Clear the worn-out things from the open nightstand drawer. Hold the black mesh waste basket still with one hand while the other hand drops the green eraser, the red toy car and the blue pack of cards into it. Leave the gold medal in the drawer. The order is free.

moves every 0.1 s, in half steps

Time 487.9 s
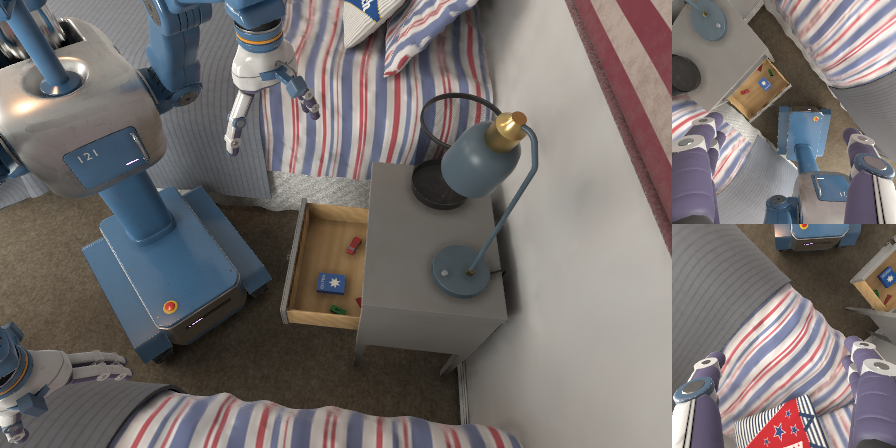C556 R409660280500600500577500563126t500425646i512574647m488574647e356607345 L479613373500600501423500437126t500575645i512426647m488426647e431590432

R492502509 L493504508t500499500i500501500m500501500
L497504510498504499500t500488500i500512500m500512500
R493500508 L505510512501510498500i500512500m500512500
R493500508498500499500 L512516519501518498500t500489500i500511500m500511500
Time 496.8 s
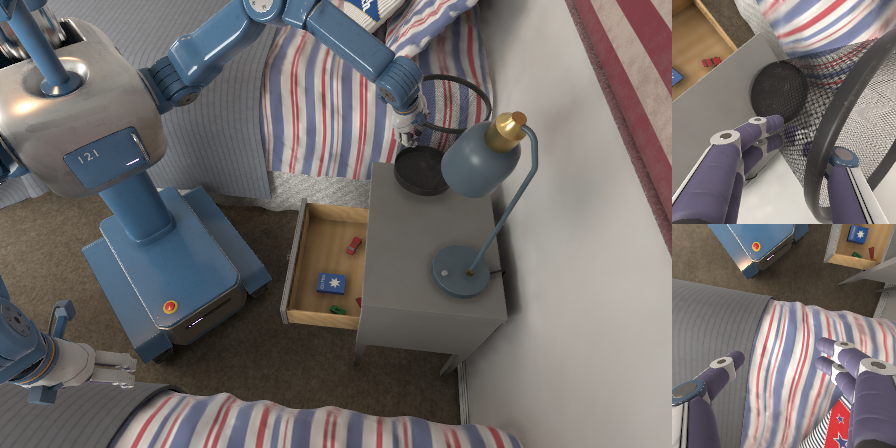C556 R414663288500600509600499508076t500448646i512541647m488541647e358607347 L553676438532589533560454565000t500509645i512492646m488493646e466608468

R507506529508550502500t500509500i500489500m500489500 L430490474503440499500
R507508529508550502500t500509500i500495500m500495500 L427494470503440499500
R508508527508550502500t500509500i500495500m500495500 L426496465503438499500
R508504527508550502500t500511500 L426498465503440499500
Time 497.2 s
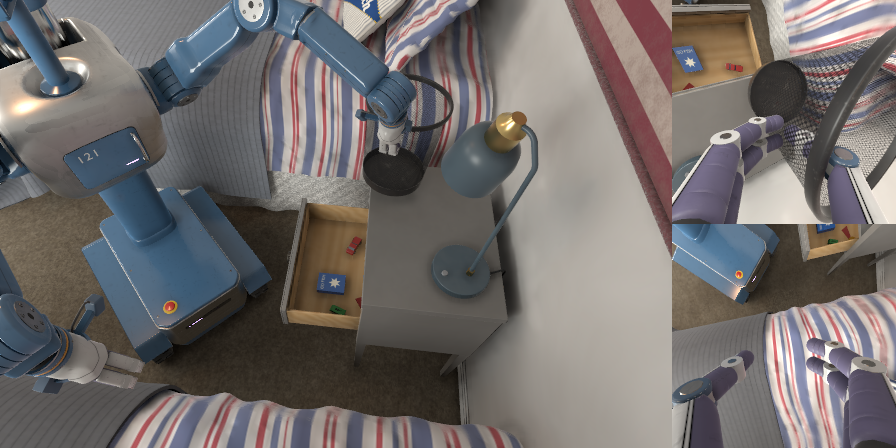C556 R417664293502599515596502471056t500459646i512532647m488532647e359607348 L538676431514589544527454585000t500509645i512492646m488493646e464605457

R509504528510550503500t500502500 L423500461503438499500
R510504527510550503500t500510498i500491498m500491498 L424502459500438500500
R510506527510550503500t500503500i500498500m500498500 L428504457500438500500
R510504527509550505500t500512498i500493499m500493499 L427506454502438501500
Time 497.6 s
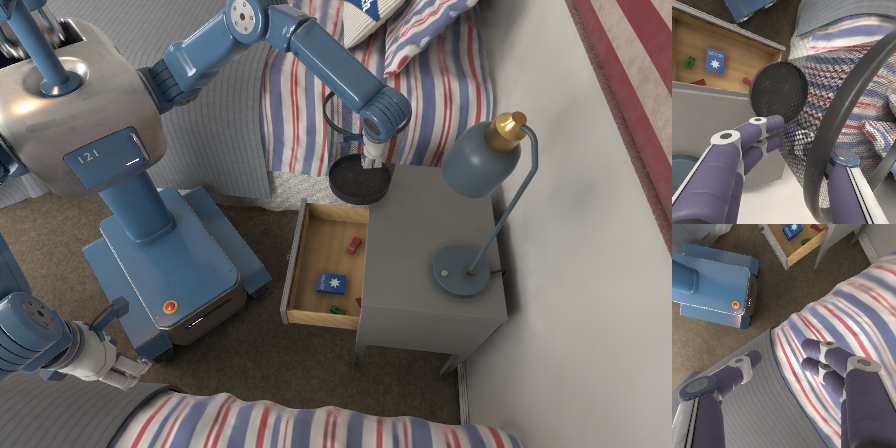C556 R421665297506598520578508438041t500468645i512526646m488526646e360607349 L522677421494589545487455588000t500509645i512492646m488493646e462605448

R511504525509548505500t500501501i500504501m500504501 L431510456502440501500
R511504525511548504500 L433512455502438501500
R511504525511548504500 L437516453501438503500
R510504522510550506500t500498500 L439516449501438503500
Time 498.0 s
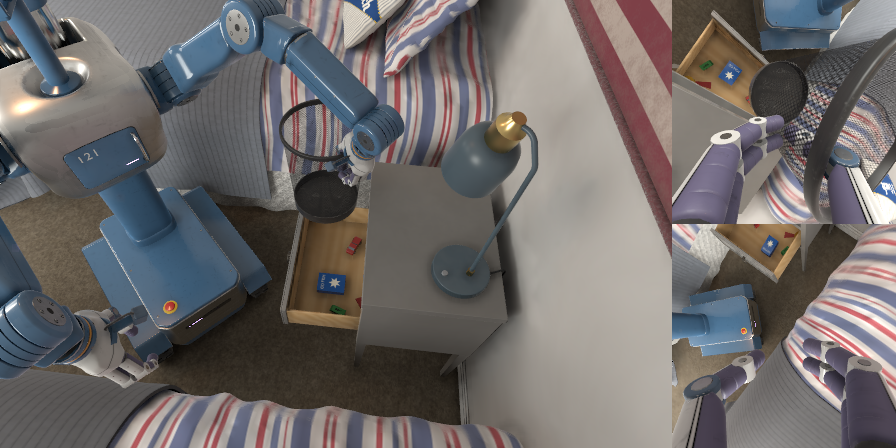C556 R425666301510596525551516416042t500470646i512529647m488529647e361608350 L508680410475589538450455574000t500509645i512492646m488493646e461606442

R511502520510548506500 L442516449501440503500
R512502523510548506500 L445516448501438503500
R513502521510548506500 L448514445501438503500
R513502521510550506500 L450514442501438503500
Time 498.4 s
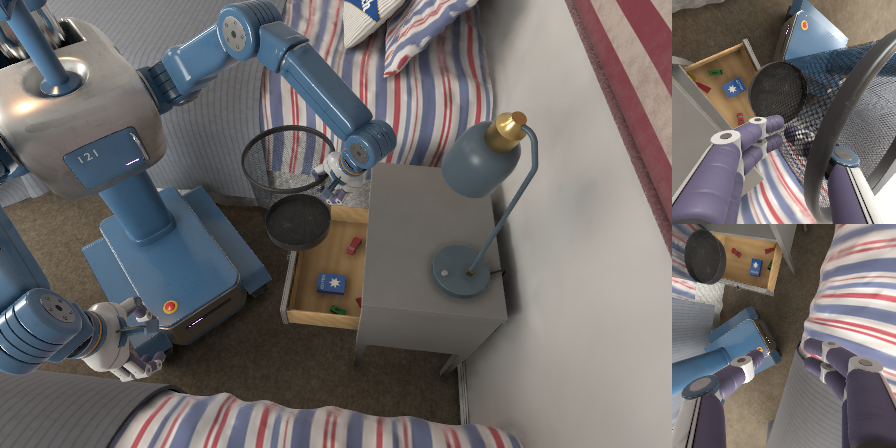C556 R429667305514595528516525405044t500469645i512530647m488530647e362608350 L497685397461589524423455545000t500509645i512492646m488492646e459607438

R511504520512548507500 L453512441498440503500
R512504519513548505500 L456512440498438503500
R513502517512548507500 L459510438498438503500
R511502518512548507500 L460508433498438503500
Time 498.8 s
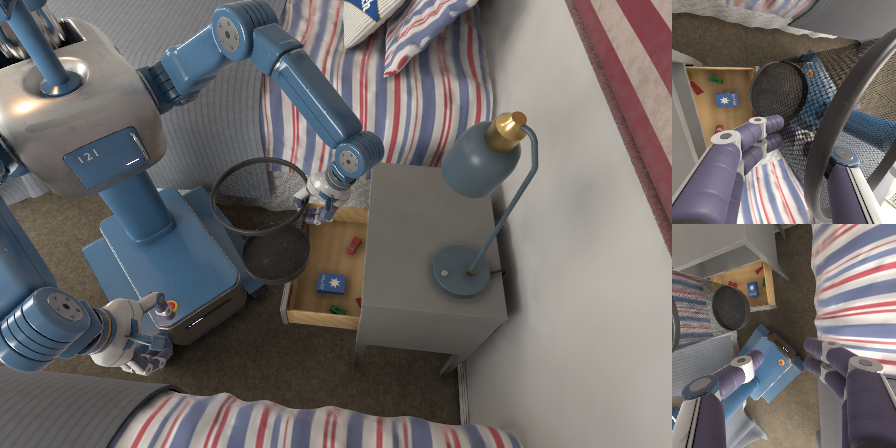C556 R433668307520593530481534408044t500469645i512530647m488530647e363608351 L488688383455589505411455508000t500509645i512492646m488493646e457605436

R509504517512548507500 L461508432498438503500
R508504514512544507500 L461506434498438503500i500517492
R507502511510538506500 L466504435496438502500
R506502510507532504500 L468504436496440502500
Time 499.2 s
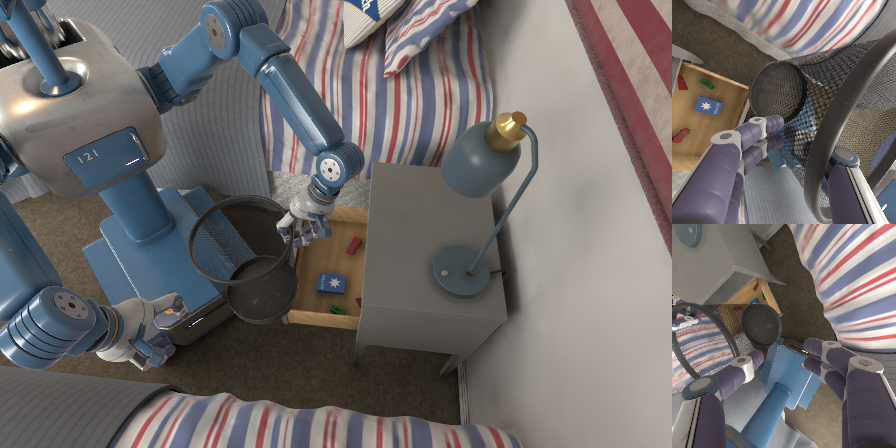C556 R436669309525592531451540422044t500469645i512530647m488530647e363607352 L480691368458589485416455469000t500509645i512492646m488492646e453602434

R501502510505524503500 L468502438496442502500
R500500509503514502500 L472498447496448502500
R498500508502506501500 L479496456496458502500
L483496465496466502500
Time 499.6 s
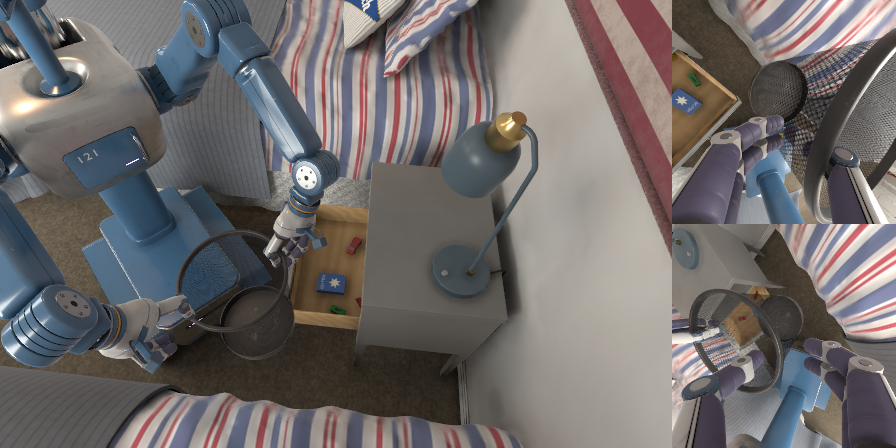C556 R437669309527591531441541430044t500469645i512530647m488530647e363607353 L475692355466589470433455441000t500509645i512492646m488493646e446599430

R494498506500500500500 L486496476496476502500
L492494486496484502500
L494492494
L497494501
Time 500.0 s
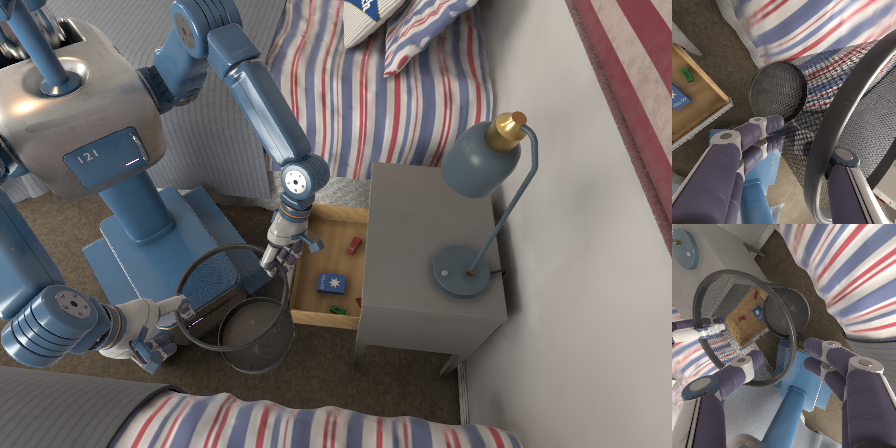C556 R437669309527591531441541431044t500469645i512530647m488530647e363607353 L473692351470589466441455433000t500509645i512492646m488493646e443598428

L498494503496500502500
L498494503495500504500
hold
hold
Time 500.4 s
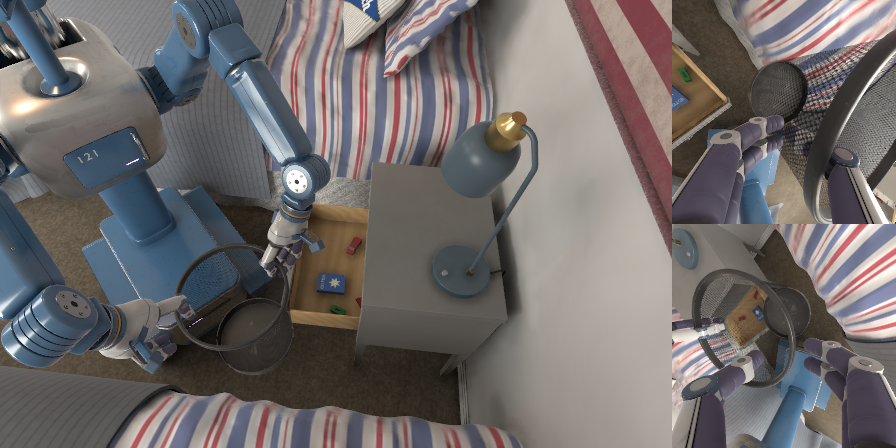C556 R437669309527591531441541431044t500469645i512530647m488530647e363607353 L473692351469589465442454433000t500509645i512492646m488493646e443598428

hold
hold
R495498509
R494496510 L498496503496498502500
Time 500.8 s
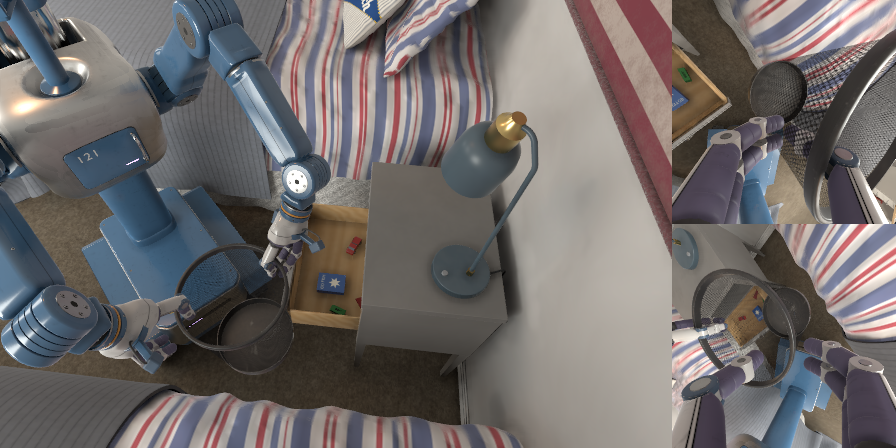C556 R437669310527591531441541431044t500469645i512530647m488530647e363606353 L473692351470589465442454433000t500509645i512492646m488493646e443598428

hold
L498494503
R494498506
hold
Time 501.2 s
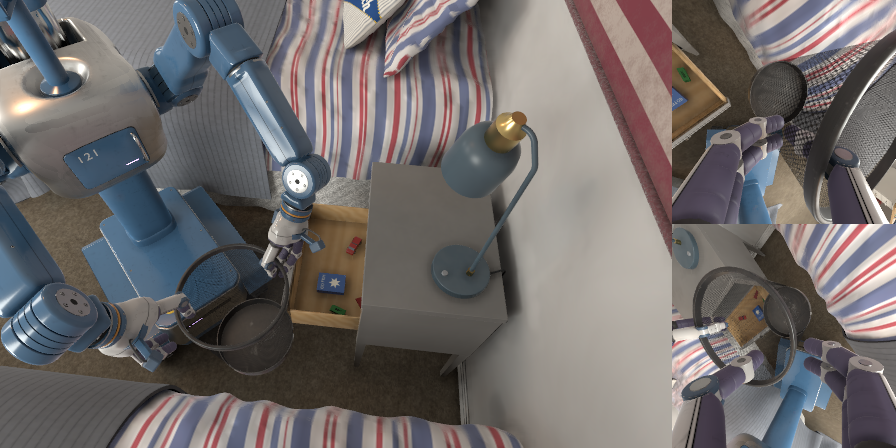C556 R437669310527591531441541431044t500469645i512530647m488530647e363606353 L473692351470588464442453433000t500509645i512492646m488492646e443598429

R496508507499500497500 Li500516493
R497526510500500496500
R498546512499500493500t500512500i500488500m500488500
R499564513499500493500
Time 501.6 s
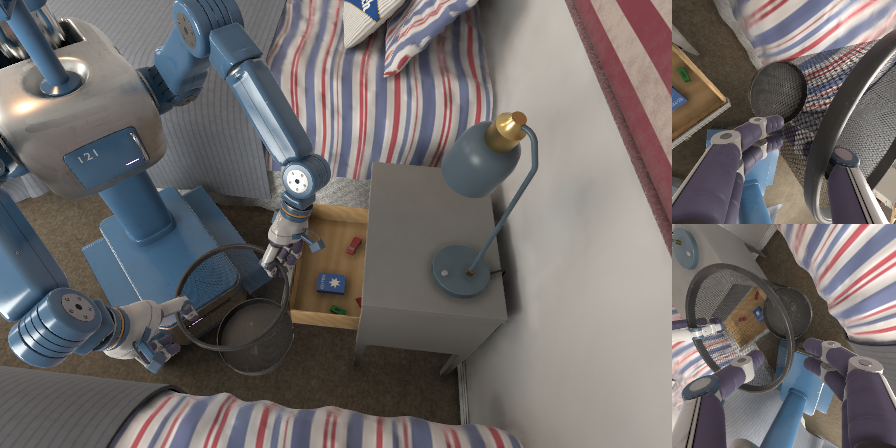C556 R437675311529591531442542431040t500471645i512528647m488528647e363606354 L473692351470588464442453433000t500509645i512492646m488492646e443598429

R502570513t500511500i500489500m500489500
R502572513499500497500t500506498i500494498m500494498
R501564510t500504500i500495500m500495500
R500548509t500505499i500496499m500496499
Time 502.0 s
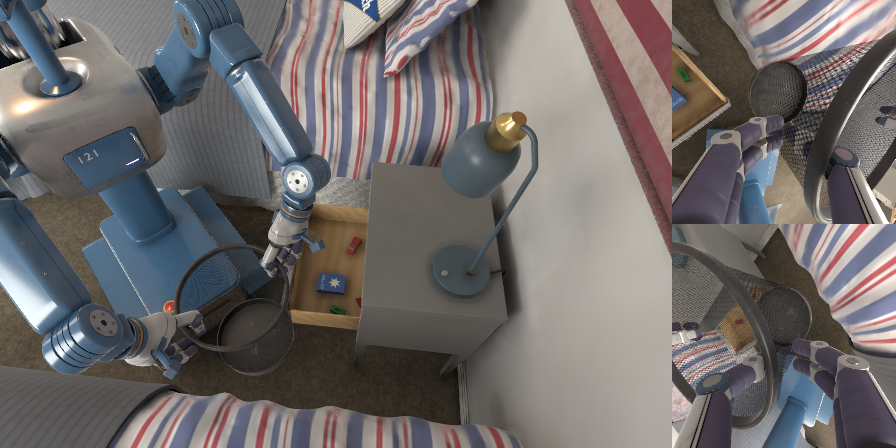C556 R439690312531590531443543430017t500482645i512517646m488517646e365609353 L473692351470588464442453433000t500509645i512492646m488492646e443598429

R500530509t500512496i500490497m500490497
Rt500502499i500498499m500498499
Rt500508497i500493498m500493498
R495496504t500512495i500491497m500491497
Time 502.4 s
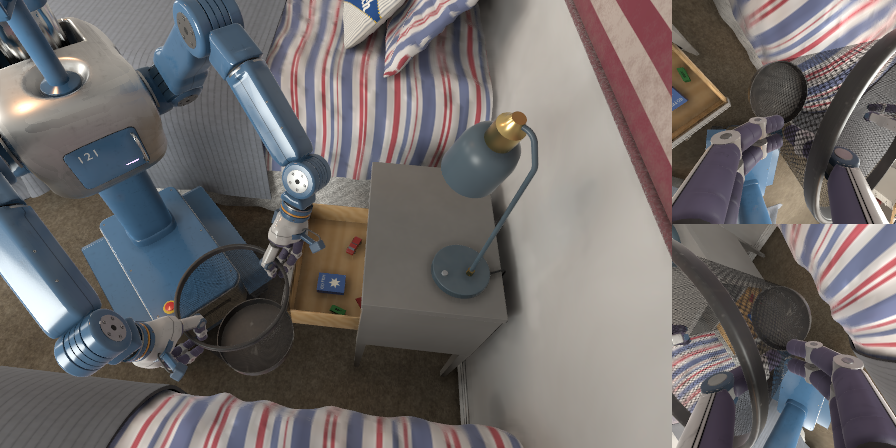C556 R439694313531590531443543431006t500488643i512511645m488511645e366610353 L473692351470588464442453433000t500509645i512492646m488492646e443598429

hold
Rt500516491i500489495m500489495
hold
Rt500518491i500489495m500488495
R495496504501500498500
hold
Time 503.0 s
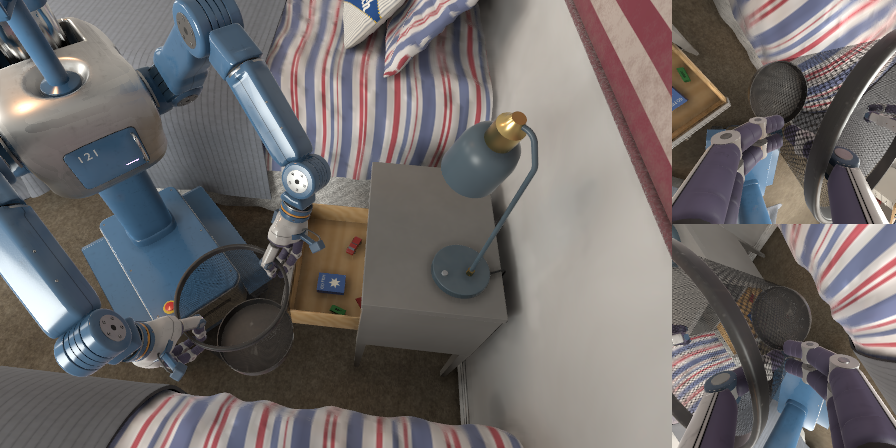C556 R439694313531590531443544431000t500491643i512507644m488507644e366610353 L473692351470588464443453433000t500509645i512492646m488493646e443598429

Rm500487495
Ri500488495 L498496503501500498500t500487494i500508497m500509496
Lt500499500i500501500m500501500
R495496504503500499500 L496494502501502498500t500502500i500498500m500498500
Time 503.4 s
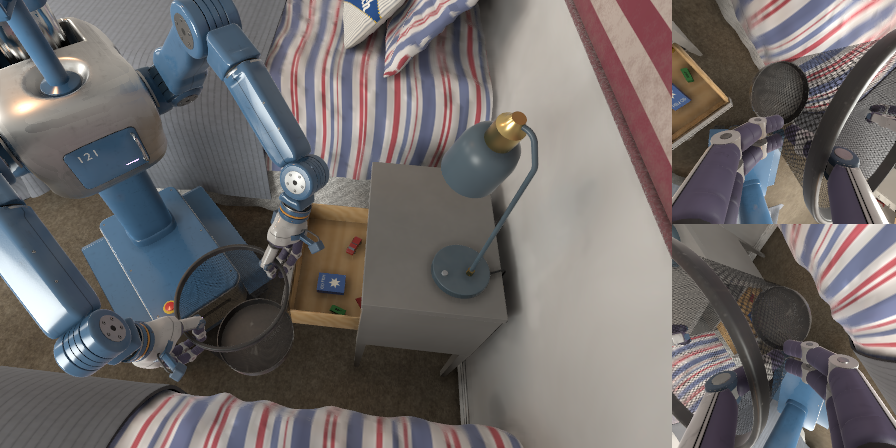C556 R439694313531590531443544431000t500491643i512507644m488507645e366610352 L473692351471589466442455432001t500510646i512491646m488492646e443598428

L497494505501500498500t500504500i500496500m500496500
R498496503504500500500 L498496503501500498500t500510499i500489500m500489500
Rt500519489m500486493 L498496503502500497500t500522499i500482499m500482499
R497494505505500498500 L496496502504500498500t500519500i500478499m500476499
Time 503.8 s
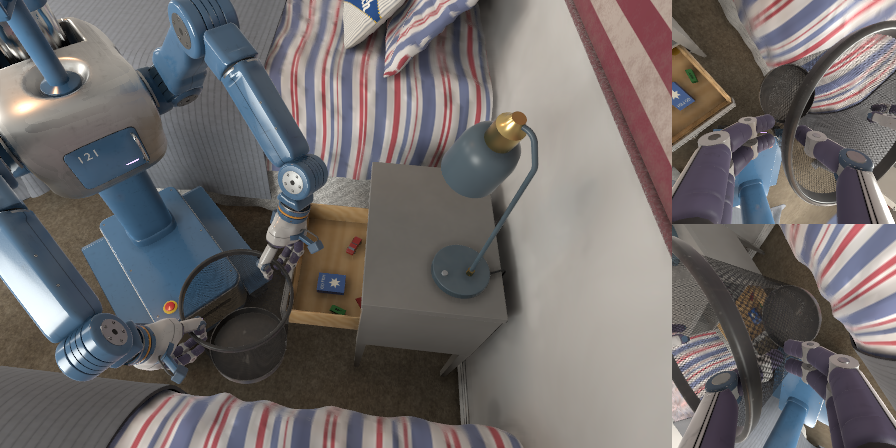C556 R439695312530590533442544432000t500490644i512508644m488508645e366611351 L473692351473591467441457432029t500524645i512478646m488479646e442598428

L496496502504500498500t500512500i500486500m500485500
R495492504505500498500 L497486505t500505500
L499470506501500498500t500504500i500497501m500497501
R497494505504500498500 L501446507
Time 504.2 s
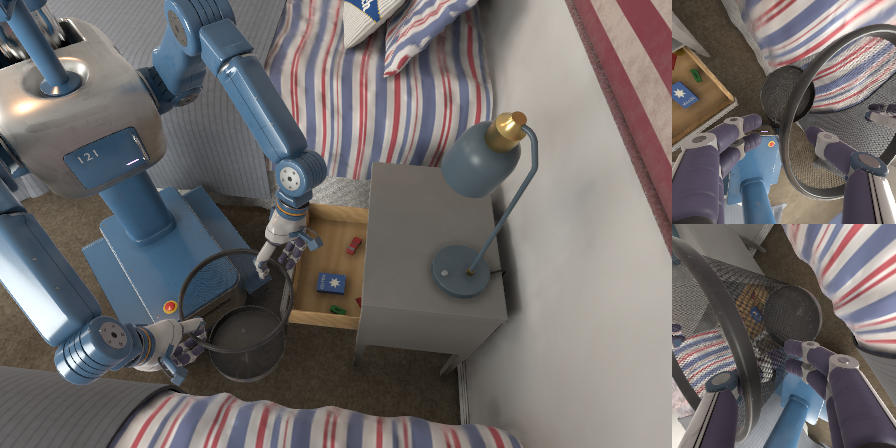C556 R439694312530589534442545432000t500490644i512508644m488508645e366612351 L473688351474591469440459431049t500533645i512467647m488467646e440597428

L501426510
L503416515500502500500t500511500i500489500m500489500
L509414521498504499500t500523500i500477500m500477500
L518440540496514500500t500527500i500472500m500473500
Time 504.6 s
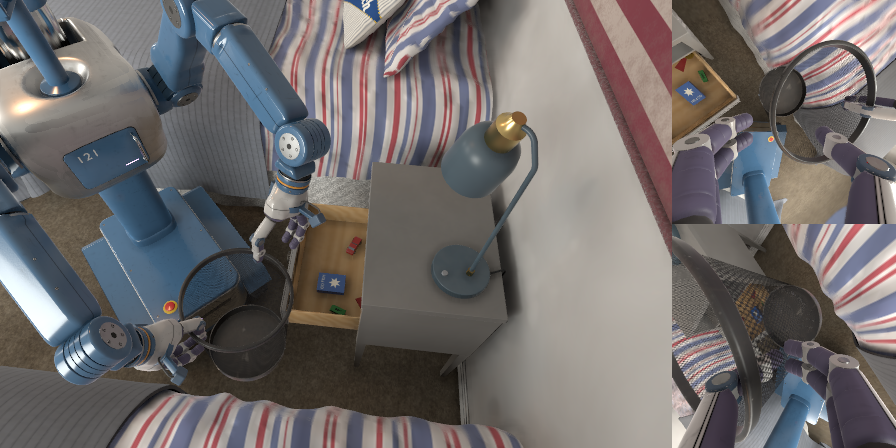C556 R439694313530589535442546433000t500490644i512508644m488508645e366612350 L475671354474591469438459433079t500549646i512453648m488452647e438592434

L535486568494528499500
R497496505 L546532588494536499500t500511500i500489499
L549566592497538498500m500496499
L542588584498534496500t500502500
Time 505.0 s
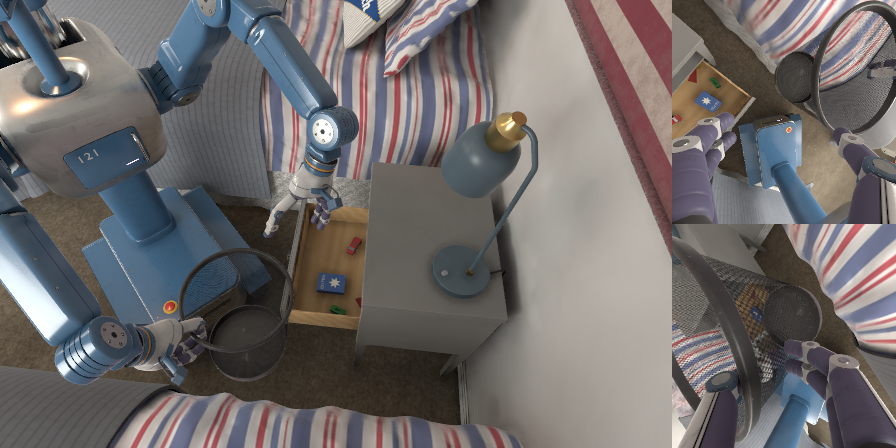C556 R439694313530589535442546433000t500490644i512508644m488508645e366612350 L485679371466590472423457453109t500564646i512437647m488438647e449594445

L535600575498532495500
L529608570501530494500
L527612566502528492500
L524612562502528492500
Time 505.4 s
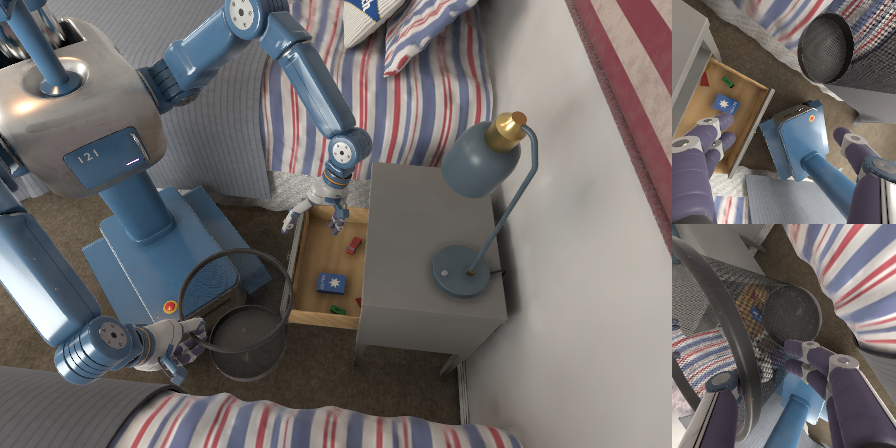C556 R439694313530589535442546433000t500490644i512508644m488508645e366612350 L491703385464591479413460471110t500564646i512437647m488437646e461604450

L520612562500528491500
L517612563501526489500
L517610563501524489500
L518610565501526489500
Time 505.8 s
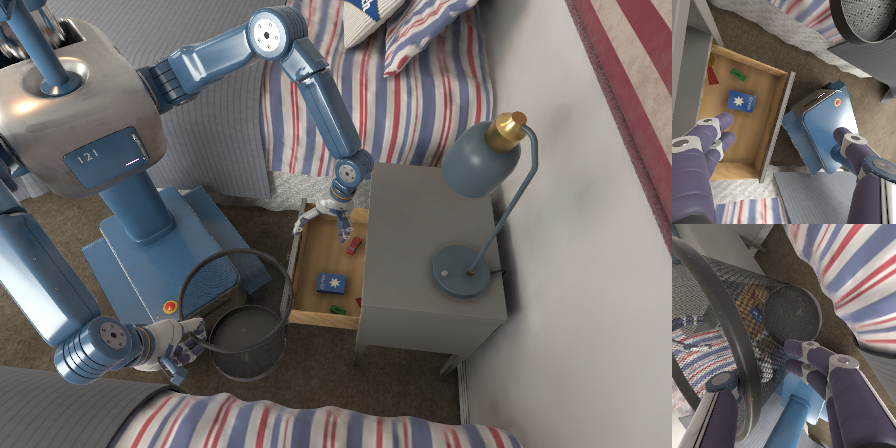C556 R439694313530589535442546433000t500490644i512508644m488508645e366612350 L496727397466593486407465489110t500564646i512437647m488437646e471616452

L516606564501526489500
L514608568500526488500
L513608570500524488500
L513604570501524487500
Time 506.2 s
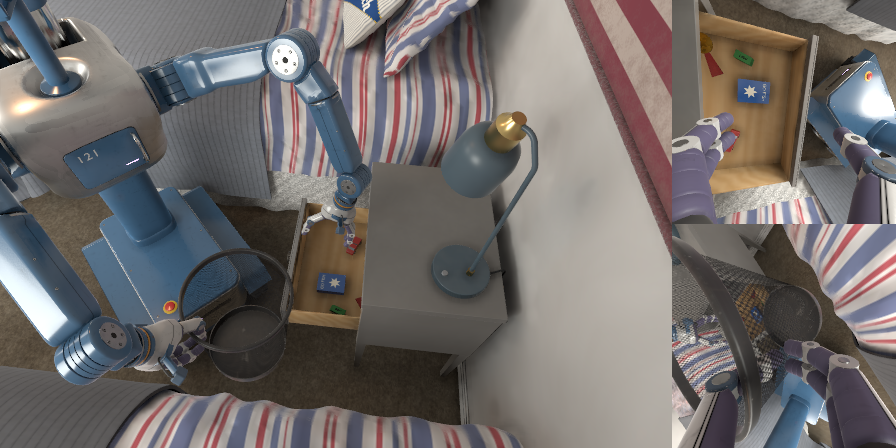C556 R439694313530589535442546433000t500490644i512508644m488508645e366612350 L499751411471595492404472507110t500564646i512437647m488437646e477629452

L511604573502526485500
L513602574500526484500
L512600576500526484500
L511598578502526480500
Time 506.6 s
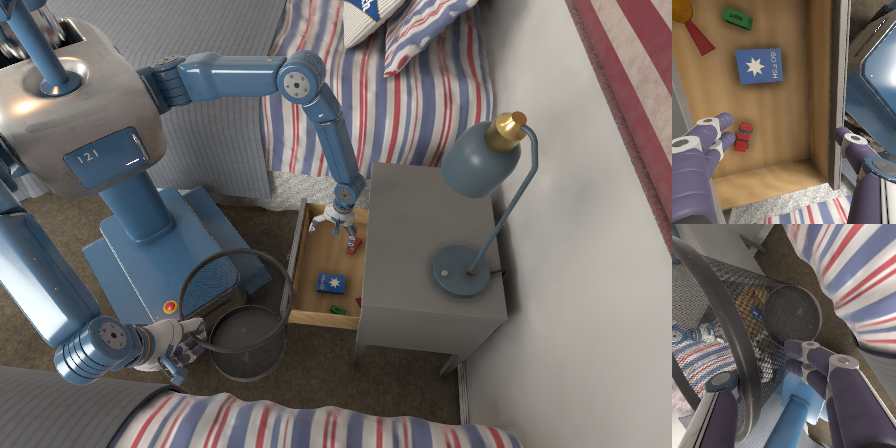C556 R439694313530589535442546433000t500490644i512508644m488508645e366612350 L503774426480598496405482526110t500564646i512437647m488437646e481643453

L512594576503526479500
L513582567502526480500
L514570561504524481500
L513552546503518483500
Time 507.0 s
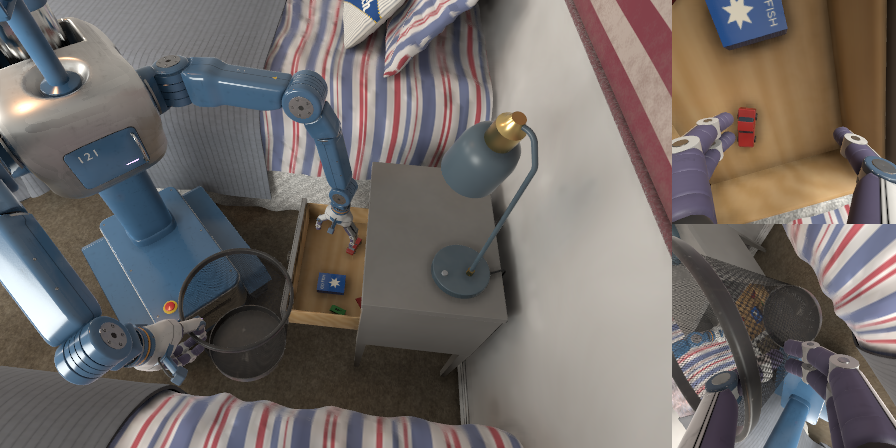C556 R439694313530589535442546433000t500490644i512508644m488508645e366612350 L507792439493600501410494543110t500564646i512437647m488437646e483656452

L510534531502512485500
L505518519501508489500
hold
hold
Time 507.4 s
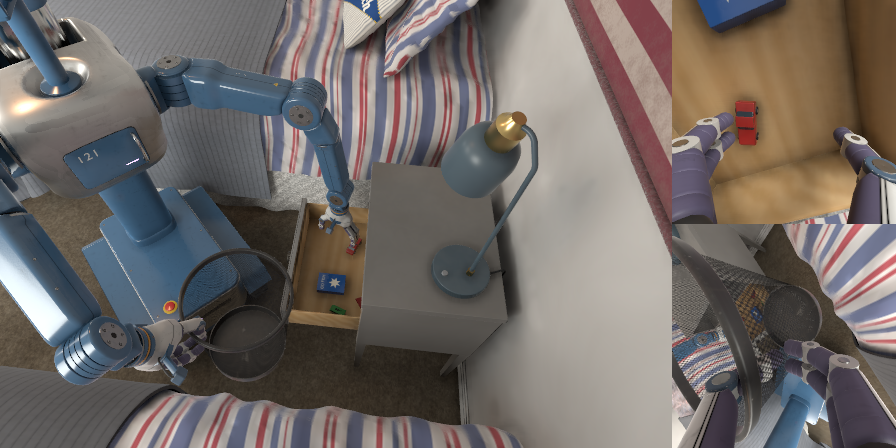C556 R439694313530589535442546433000t500490644i512508644m488508645e366612350 L508797442499600501412498547110t500564646i512437647m488437646e483661452

hold
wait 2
R497492505
hold
R497492505t500521488i500488495m500486494
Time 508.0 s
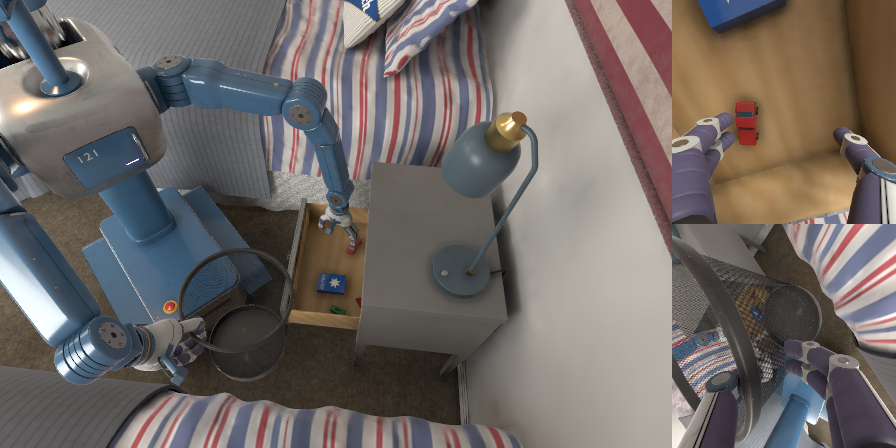C556 R439694313530589535442546433000t500490644i512508644m488508645e366612351 L508797442499600501412498547110t500564646i512437647m488437646e483661452

hold
hold
L511508504504502498500
L528522504508504493500
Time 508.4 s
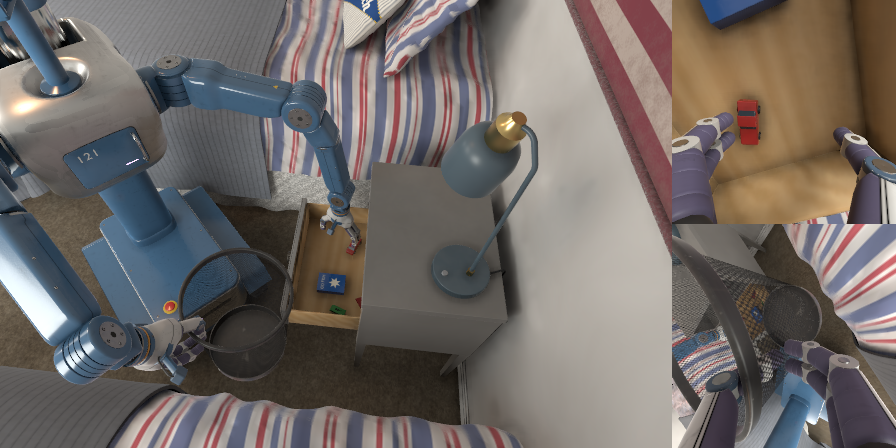C556 R439694313530589535442546433000t500491644i512508645m488508645e366612351 L510799442500600503412499548110t500564646i512437647m488437646e482662450

L536536505510504490500
L538542506510504490500t500493500i500506500m500507500
L523540504509502492500t500487500i500512500m500513500
L508532502508500493500i500512500m500513500
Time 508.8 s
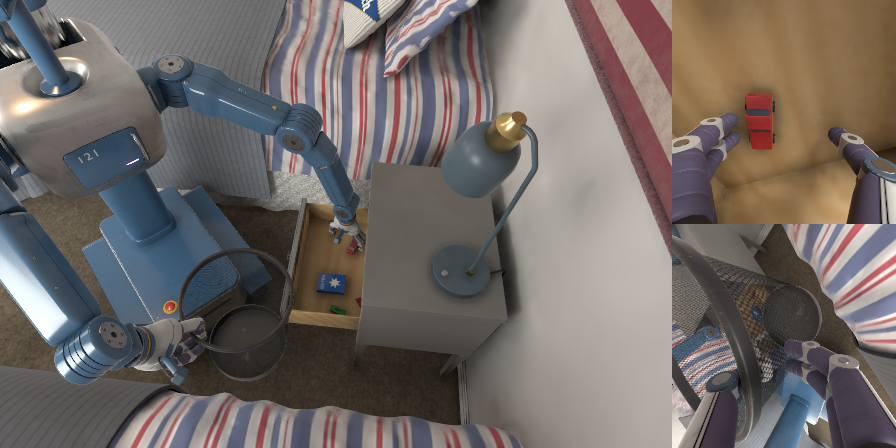C556 R439694313530589535442546433000t500491644i512508645m488508645e366612351 L517808442506599510413500550093t500556646i512445647m488446646e479674444

L501518503t500492500i500512500m500513500
Lt500496500i500512500m500513500
Lt500496500i500512500m500513500
Lt500494500i500512500m500512500
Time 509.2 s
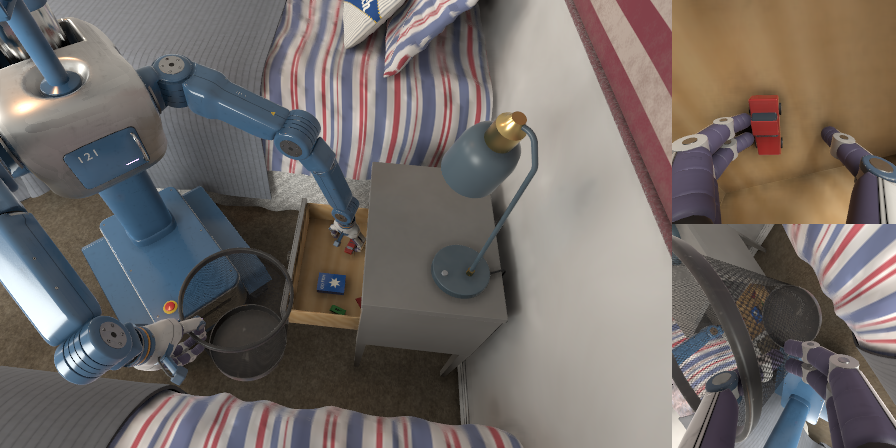C556 R439694313530589535442546433000t500491644i512508645m488508645e366612351 L517810442507599512413500550073t500550646i512458647m488460646e478677442

Lt500492500i500512500m500512500
Lt500491500i500512500m500512500
Lt500491500i500512500m500512500
Lt500489500i500512500m500512500
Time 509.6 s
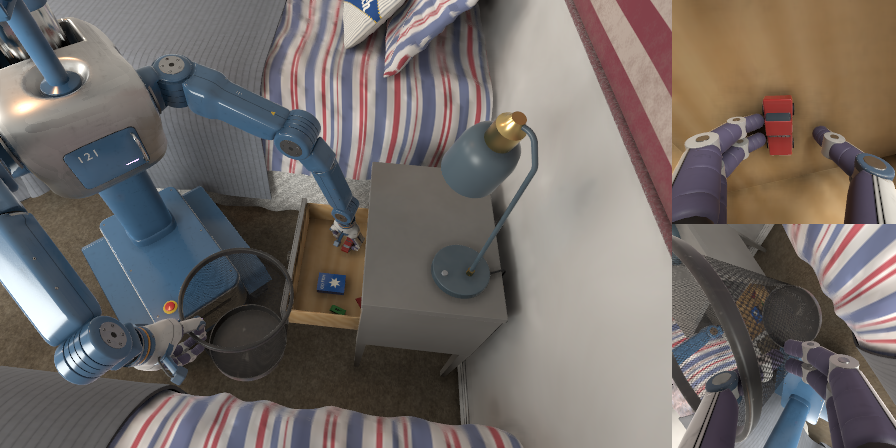C556 R439694313530589535442546433000t500491644i512508645m488508645e366612351 L517810442507599512413500550049t500539646i512472647m488474646e478677442

Lt500488500i500511500m500505500
Lt500488500i500506500m500505500
Lt500487500i500504500m500503500
Lt500498499i500503499
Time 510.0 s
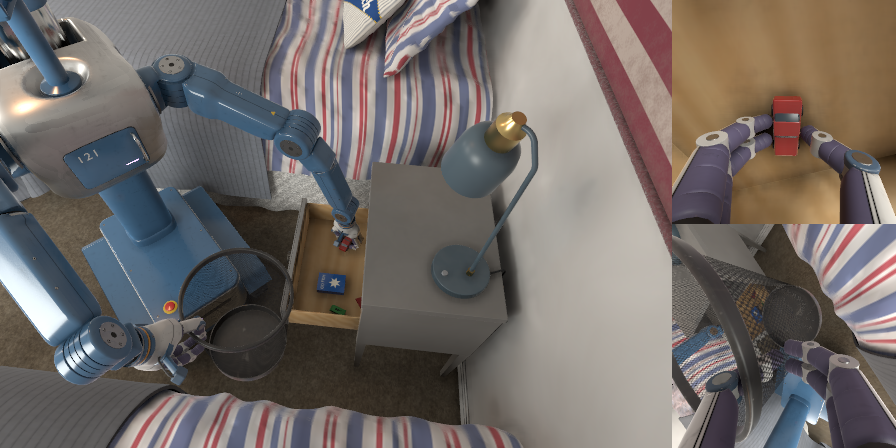C556 R439694313530589535442546433000t500491644i512508645m488508645e366612351 L517810442507599512413500550029t500526646i512479647m488479647e478677442

Lt500495498i500507498m500506499
Lt500491496i500512496m500510497
Lt500488496m500510497
Lt500487496i500511497m500510497
